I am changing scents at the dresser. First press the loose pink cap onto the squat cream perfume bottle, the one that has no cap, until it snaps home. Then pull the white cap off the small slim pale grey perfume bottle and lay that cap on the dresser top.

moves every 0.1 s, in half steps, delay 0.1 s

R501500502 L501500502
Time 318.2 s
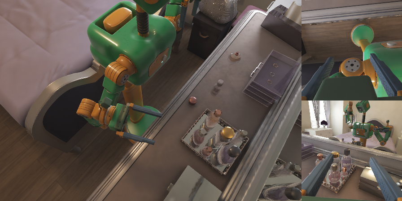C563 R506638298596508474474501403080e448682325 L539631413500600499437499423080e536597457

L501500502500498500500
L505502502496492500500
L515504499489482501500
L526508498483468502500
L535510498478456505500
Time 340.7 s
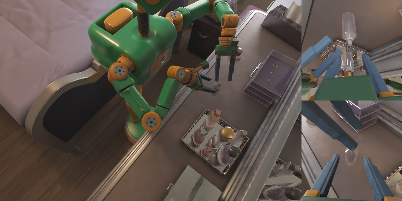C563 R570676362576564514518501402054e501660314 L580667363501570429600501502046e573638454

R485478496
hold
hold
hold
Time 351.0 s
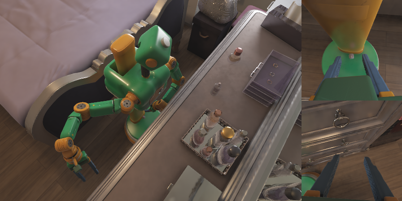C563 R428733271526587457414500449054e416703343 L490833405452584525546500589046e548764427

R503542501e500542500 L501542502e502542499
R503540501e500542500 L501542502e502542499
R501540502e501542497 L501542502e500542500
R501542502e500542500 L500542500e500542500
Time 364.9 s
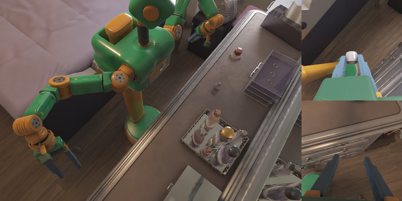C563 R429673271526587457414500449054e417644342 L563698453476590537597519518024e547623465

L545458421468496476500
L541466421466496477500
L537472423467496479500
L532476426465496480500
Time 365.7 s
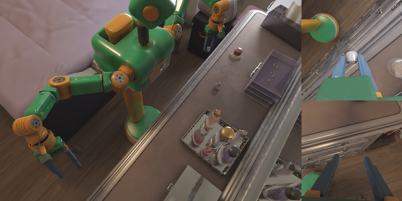C563 R429673271526587457414500449054e417644342 L578685420506599488598496521024e545626468

L527492433461496486500
L524494436460494487500
L523496439461494489500
L525500443461496489500
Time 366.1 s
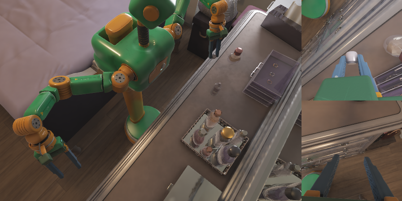C563 R429673271526587458414500449054e417644342 L582683408515593465597494525024e545630470

L524502445460498491500
L524506450460498491500
L526510453461498493500
L527514455460498496500
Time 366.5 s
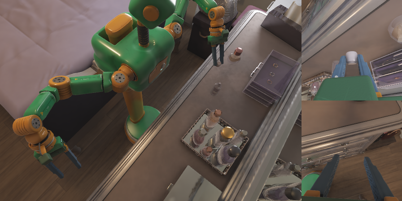C563 R429673271526587458414500449054e417644342 L588685396522576439596496529024e545637474

L525518461462498497500
L519534470471498497500
L513548482481498498500
L507544492
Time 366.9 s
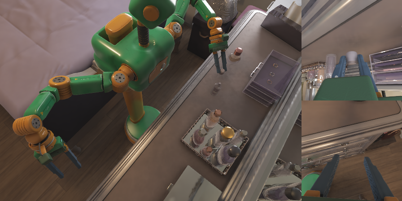C563 R429673271526587458414500448054e417644342 L592690390524562425595500530024e547642474

L502530499
L501516502
L498506501500500500500
hold
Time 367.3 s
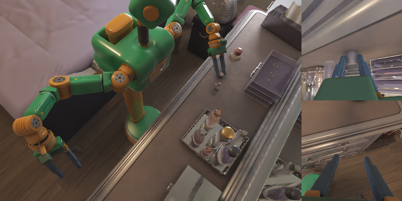C563 R428673271526587458414500449054e417644342 L592695389525560424595500531024e550644474

L501504502
hold
hold
L501504502500500500522
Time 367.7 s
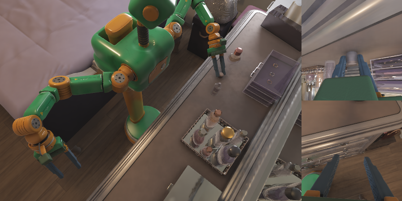C563 R428673271526587458414500449054e417644342 L592695389525560424595500531024e549644474

hold
L504500503
L500496504
L496488513
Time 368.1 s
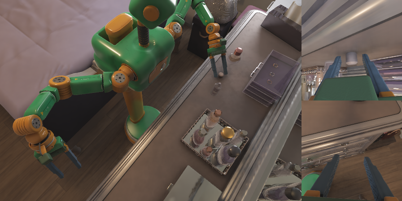C563 R429673271526587457414500449054e417644342 L592695389525560424595500531046e549644474

L492478524
L489458539
L484442553
L483430556
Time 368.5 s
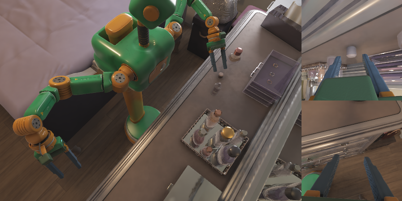C563 R429673271526587458414500449054e417644342 L590689396525560424595500531046e543643476

L485430550
L489442537
L492460524
L497480513
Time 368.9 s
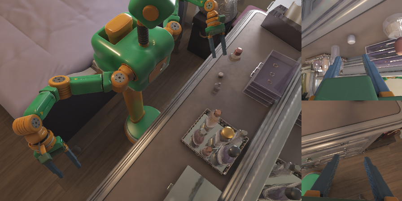C563 R428673271526587457414500449054e417644342 L587674406525560424595500531046e530643479

L502494504
hold
hold
hold
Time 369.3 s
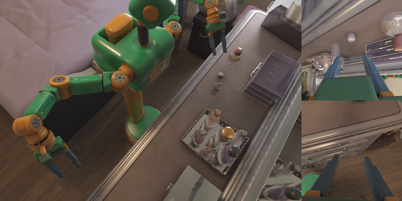C563 R429673271526587457414500449054e417644342 L587673406525560424595500531046e529643479

hold
hold
hold
hold
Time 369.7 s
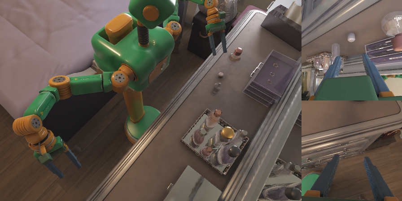C563 R428673271526587457414500449054e417644342 L587673406525560424595500531046e529643479

hold
hold
hold
hold
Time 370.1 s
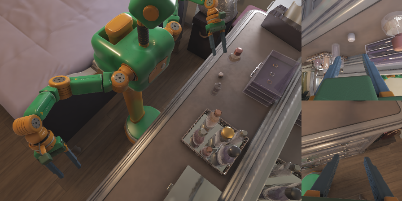C563 R429673271526587457414500449054e417644342 L587674406525560424595500531046e529643479

done
